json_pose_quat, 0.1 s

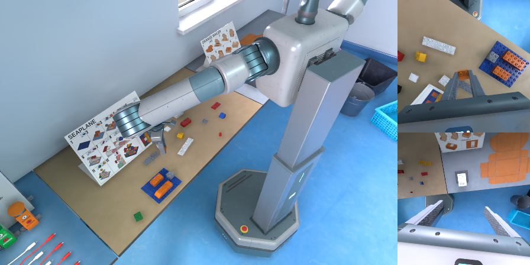R 414 -438 550, 0 0 -100, 0 -100 0, 128. L 339 474 84, -6 -8 -100, -81 59 0, 30. Base. Camera -468 846 1168, 54 -40 -74, -59 -80 0
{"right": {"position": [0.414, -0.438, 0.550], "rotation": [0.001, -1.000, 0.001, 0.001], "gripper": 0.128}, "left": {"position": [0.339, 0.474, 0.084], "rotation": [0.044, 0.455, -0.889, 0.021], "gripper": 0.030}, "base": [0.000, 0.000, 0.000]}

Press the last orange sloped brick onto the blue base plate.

{"right": {"rotation": [0.001, -1.000, 0.001, 0.000]}, "left": {"position": [0.300, 0.553, 0.080], "rotation": [0.038, 0.602, -0.797, 0.025], "gripper": 0.000}}
